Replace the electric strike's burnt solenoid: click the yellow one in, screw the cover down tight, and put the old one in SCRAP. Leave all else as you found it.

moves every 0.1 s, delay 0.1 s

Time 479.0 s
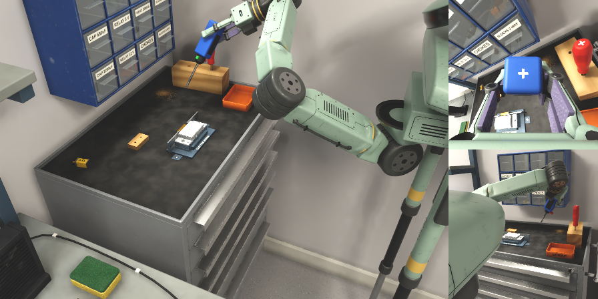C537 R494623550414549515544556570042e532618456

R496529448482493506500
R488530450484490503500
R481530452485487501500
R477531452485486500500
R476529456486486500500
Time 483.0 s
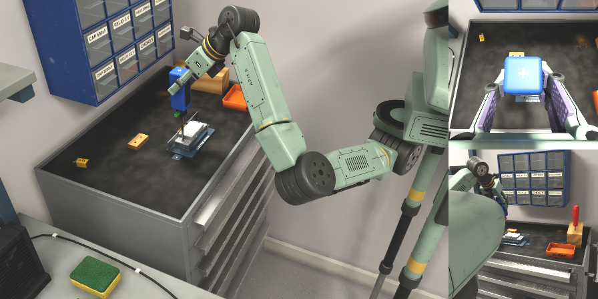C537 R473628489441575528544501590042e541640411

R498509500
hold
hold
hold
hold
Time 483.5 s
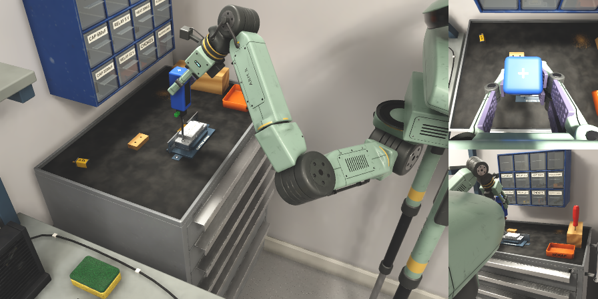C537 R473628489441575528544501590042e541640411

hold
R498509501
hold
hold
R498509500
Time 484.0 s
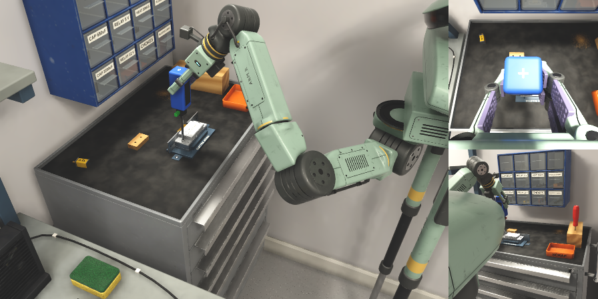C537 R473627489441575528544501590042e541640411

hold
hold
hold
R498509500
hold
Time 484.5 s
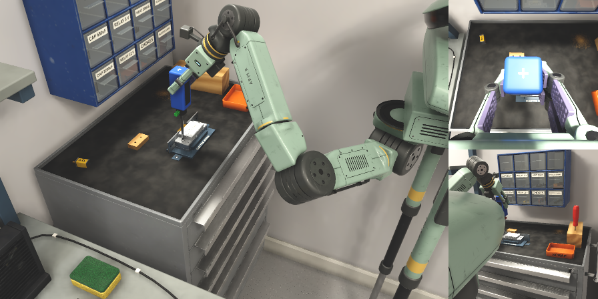C537 R473627489441575528544501590042e541640411

R498509501
hold
hold
hold
hold
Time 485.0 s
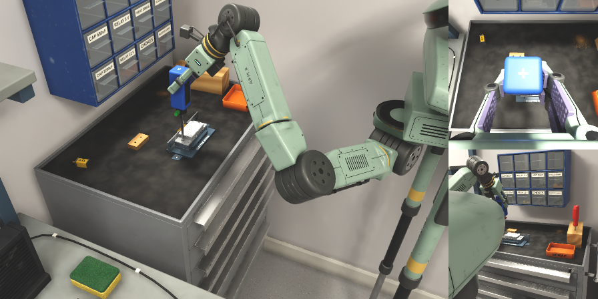C537 R473627489441575528544501590042e541639411

hold
hold
hold
hold
hold
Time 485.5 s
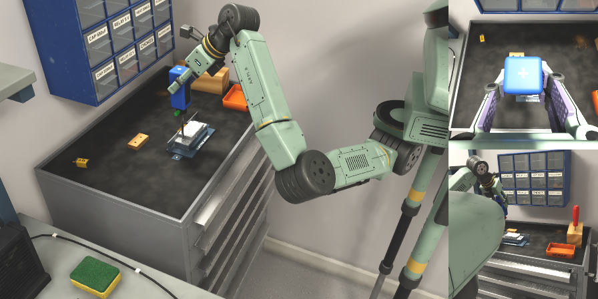C537 R473627489441576528544501590042e541639411

R498501500
R498492501
R501485506
R508480514
R514487526
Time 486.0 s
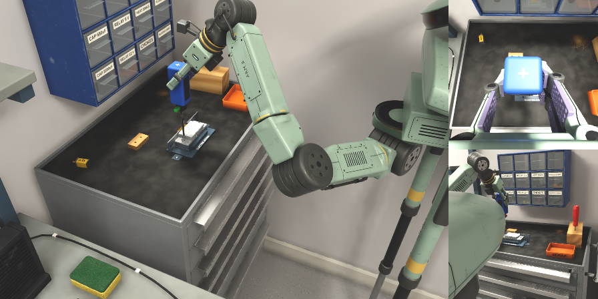C537 R473623491443577528544500590042e541637413

R517495536
R519500541
R519502539e491493519
R513509526
R507516514
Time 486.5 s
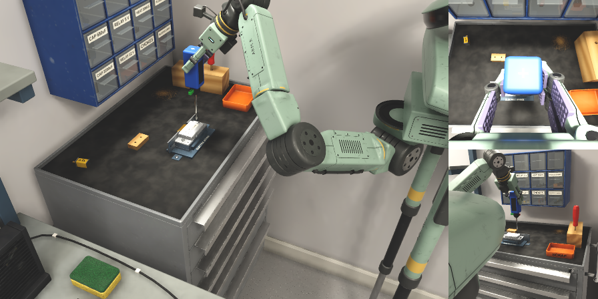C537 R482622509442577528544500590042e538630422

R502516504
R501511501
R501510500
R501509500
R500509499
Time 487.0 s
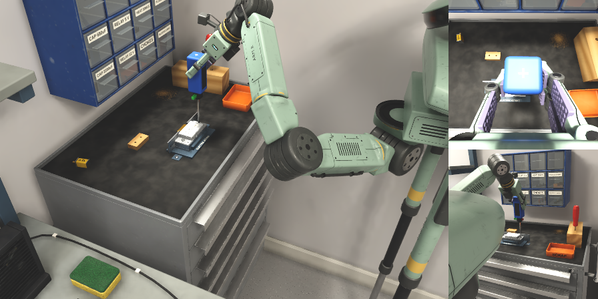C537 R483628511441576528544501590042e536633422

hold
hold
hold
hold
hold
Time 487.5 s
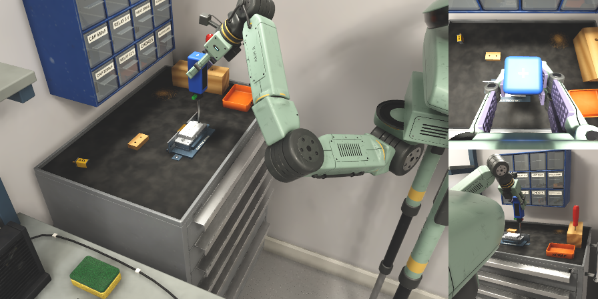C537 R484628511441575528544501590042e537633421

R498509501
hold
hold
R498509500
hold
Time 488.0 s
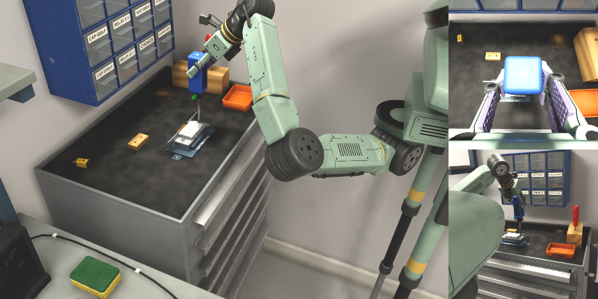C537 R484627511441575528544501590042e537633421

hold
hold
R498509501
hold
hold
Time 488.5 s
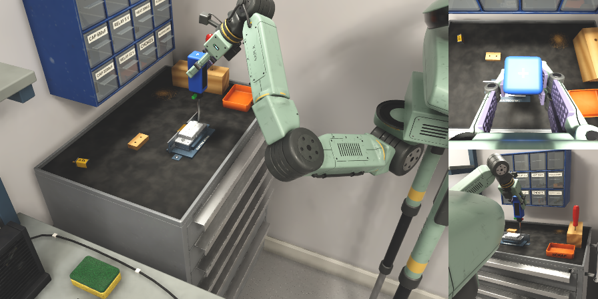C537 R484627511441575528544501590042e537633421

R498509500
hold
R498509500
hold
hold
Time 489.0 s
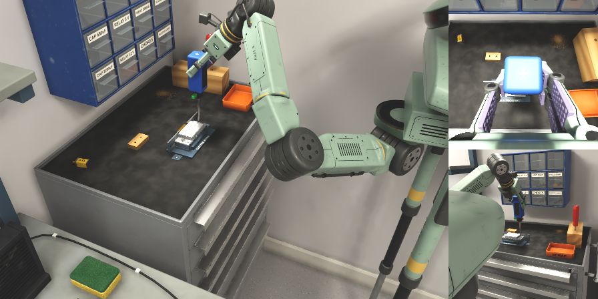C537 R484627511441575528544501590042e537633421

R498509501
hold
hold
hold
hold
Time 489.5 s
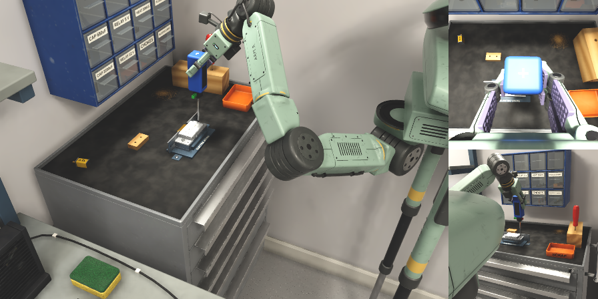C537 R484627511441576528544501590042e537633422

hold
R498501500
R498491501
R499479504
R501470511501499501500
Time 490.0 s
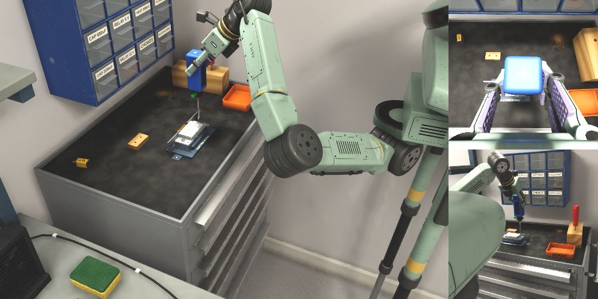C537 R483625511443577528544500590042e537632423

R501475529502498504500
R501486548504497506500e492485533
R501492560505496507500e490487540
R501493561505496508500e492487541
R502493562505496508500e488495549
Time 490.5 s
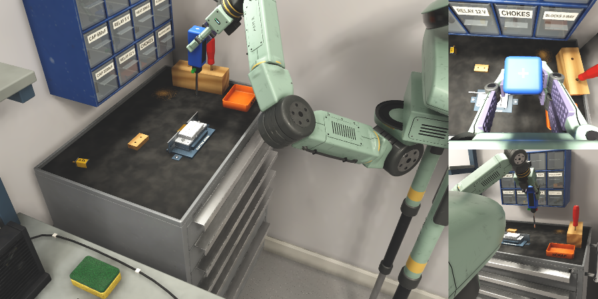C537 R483616532436571529539498592042e534623437

R502495561505496507500e488501552
R500496563504497506500e490502558
R496494561503497504500e495503561
R489493561500499499500e502499569
R481495558496500494500
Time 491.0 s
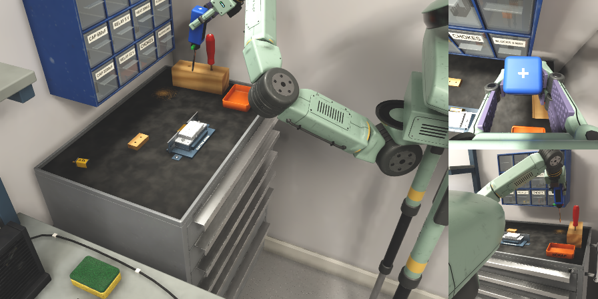C537 R483613563428564529534495594042e530621465

R479496548495501492500
R483498535496502493500
R484499528496502494500
R487504522496501495500
R491512515498501497500
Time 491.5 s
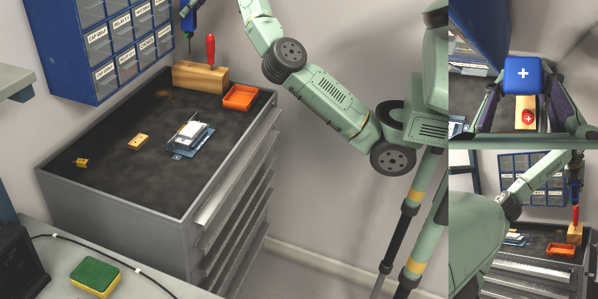C537 R474613584439575524535499594042e540617498

R495515508499501499500
R496510502
hold
hold
hold
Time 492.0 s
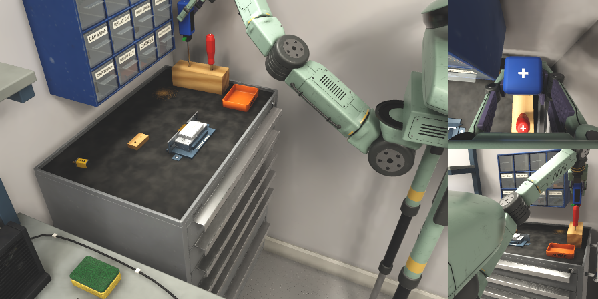C537 R472617588441577523536500593042e543619505

hold
R501511499
R501523500
R500530499
R500530499
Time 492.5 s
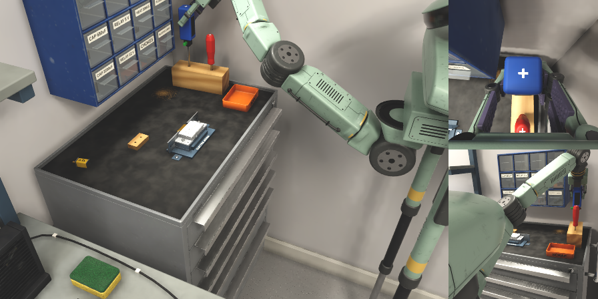C537 R472623588440577523536500593042e540621502

R501528499
R501524500
R501514500
R501505500
hold
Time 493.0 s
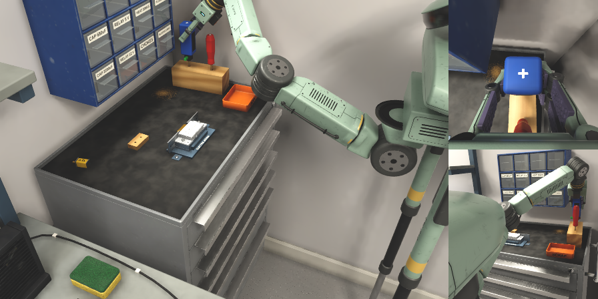C537 R472635588440577523536500593042e533628496

hold
hold
R501499500500500500521
hold
hold
hold
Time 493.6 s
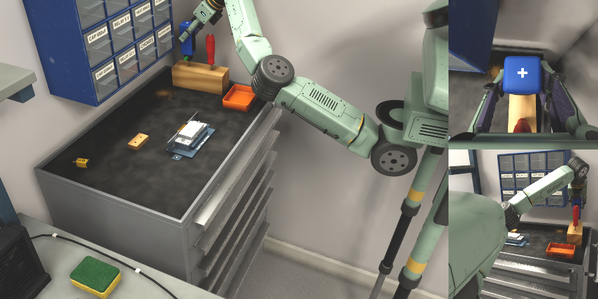C537 R473634588440576523536500593048e533628496

R499501500
hold
hold
hold
R509489496500500500525
R519477491
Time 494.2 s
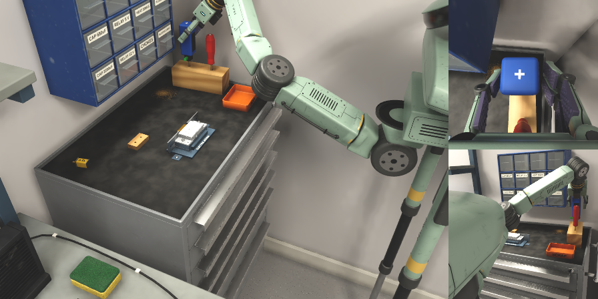C537 R472635588440577523536500593063e533628496

R526467483500501498500
R527468473499501496500
R518484456497502492500e494494469
R508502441495502489500e487505458
R501517434495502489500
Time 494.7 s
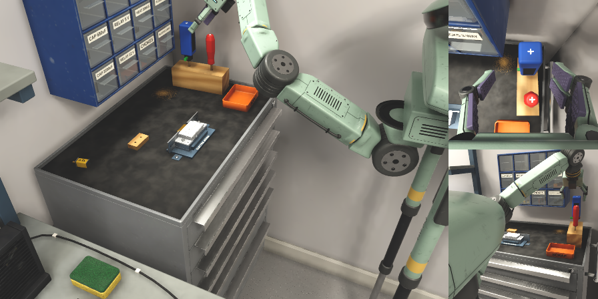C537 R484622576444580523538499592088e533622487

R501523436496502491500
R502528437497502494500
R502530438498502495500e496516433
R502532437e502514431
R503533438498501496500e509510433
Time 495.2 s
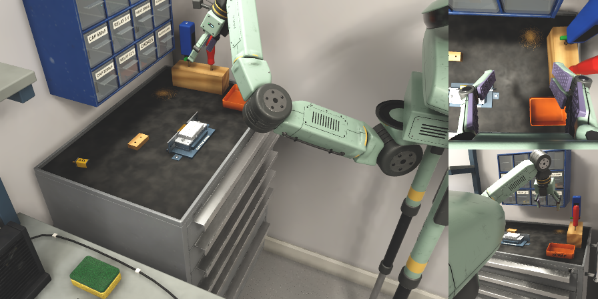C537 R484633544455587521542500591088e527630458

R504533439e512515437
R503532440498501496500e519511438
R503532441e522514442
R502531442499501497500
R503528449499501497500
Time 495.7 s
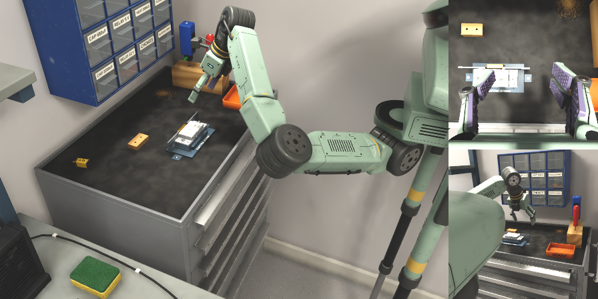C537 R485649513459589519543500590088e534636425

R502520461
R501512476499500498500
R500504491
hold
hold
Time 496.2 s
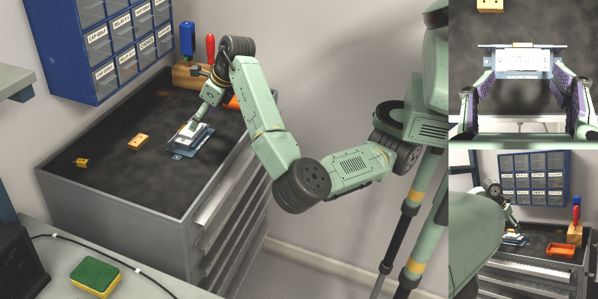C537 R486658496462591519544499590088e540645410

R496509502
R492519503
R490523504
R491519504
R495511502500500501500
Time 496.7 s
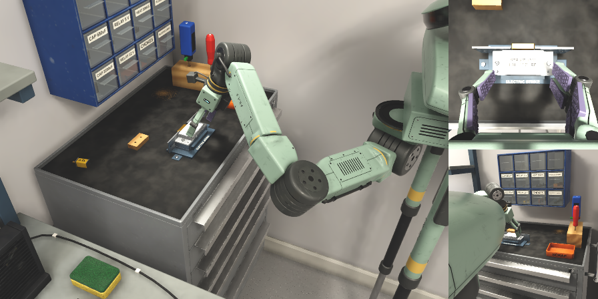C537 R483665497463591519544500590088e539647411

R498504501
hold
R500500500
R500500500500500500460
R500500500500500500460
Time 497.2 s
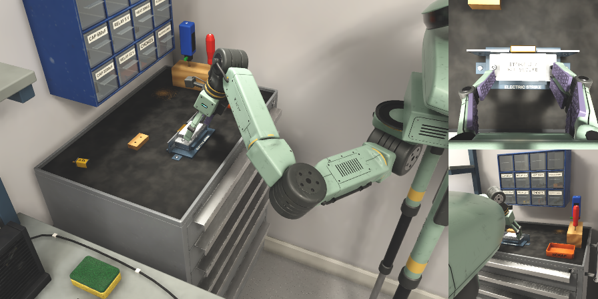C537 R482668498462591519544500590088e539649411

R500500500500500500460
R500500500500500500460
R500500500500500500460
R500500500500500500490
R500500500500500500490
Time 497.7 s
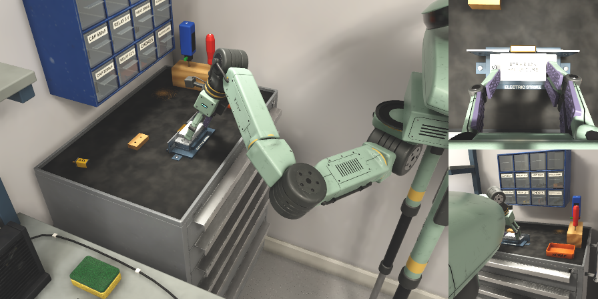C537 R482668498462591519544500590072e539649411

R500500500500500500490
hold
hold
R500494500
R502488499
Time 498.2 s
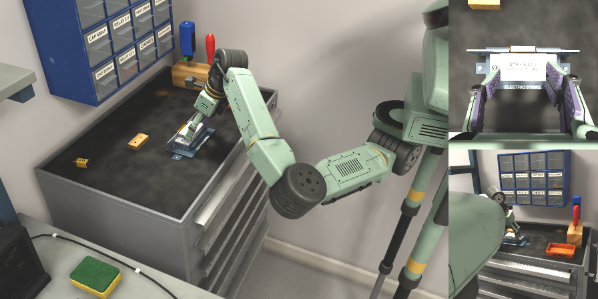C537 R482667498462591519544500590072e539649411

R511485495
R522488489
R532494484
R537501482e516508480
R532512485e515514480
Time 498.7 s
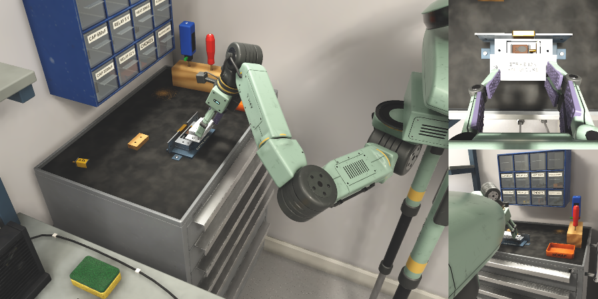C537 R492662493461590519544500590072e543647407

R523521489
R512525495
R504524498
R501519500
R500512500
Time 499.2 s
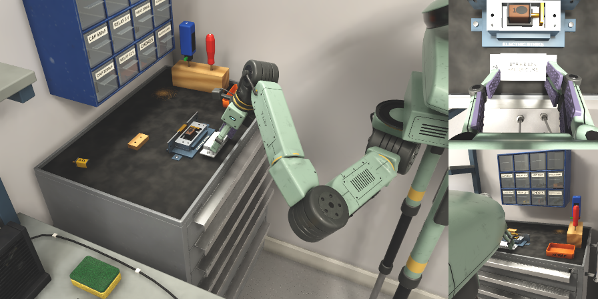C537 R500673489462591519544500590072e548654399

R500506500
hold
hold
hold
R500500500500500500512
hold
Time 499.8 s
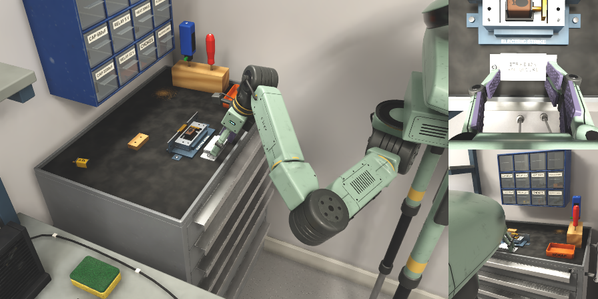C537 R500675489462591519544500590072e548656399

hold
hold
hold
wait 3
R504486498
R506473497499500499500
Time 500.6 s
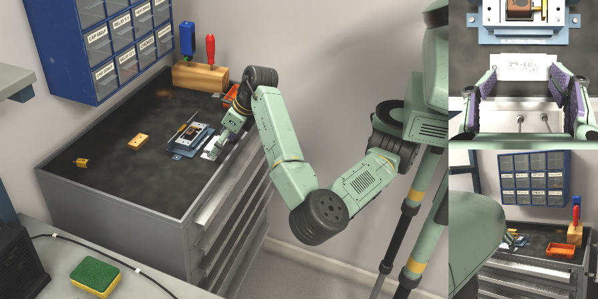C537 R500675489462591519544500590084e548656399

R492468503496500492500e493458515
R473474511493500484500e483442534
R456483518491500479500e473444552
R452491520490500480500
R457495518491500483500
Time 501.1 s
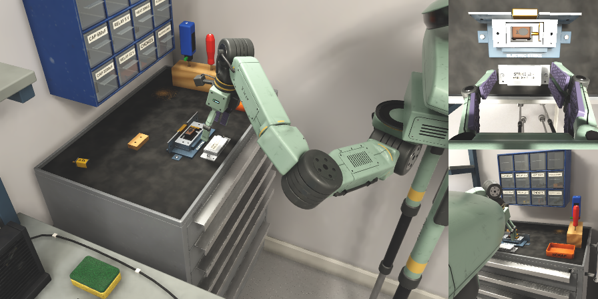C537 R491663492480597510544499590084e542636411

R467497514493500487500
R481499507496500492500
R493500503
hold
hold
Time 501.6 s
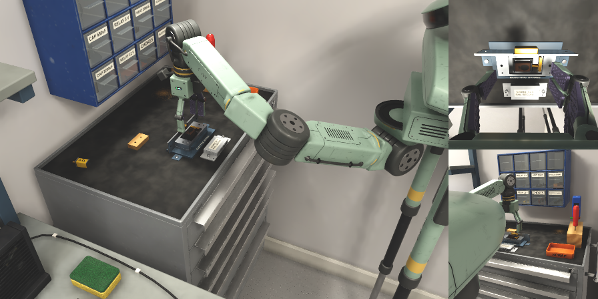C537 R477661499501600500544499590084e532630433

hold
hold
R500505499500500500460
R500509500499500500460
R500512500499500500460
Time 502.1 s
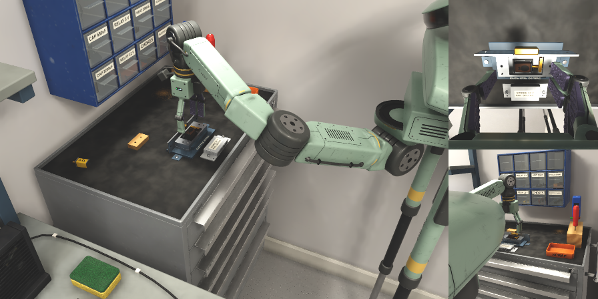C537 R477662498500600500544500590081e532631433

R500512500500500500461
R500511499
R500510500
R500509500
R500506500
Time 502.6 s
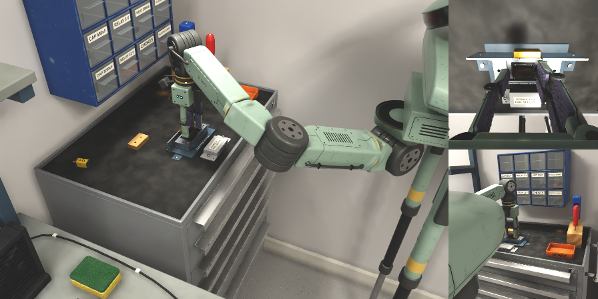C537 R477668499500600500544500590040e531633432

R500503500
hold
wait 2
R500500500500500500461
hold
hold
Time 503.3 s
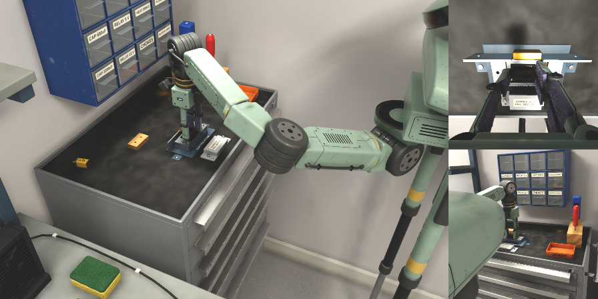C537 R477669498500600500544500590039e531634431

hold
hold
hold
hold
hold
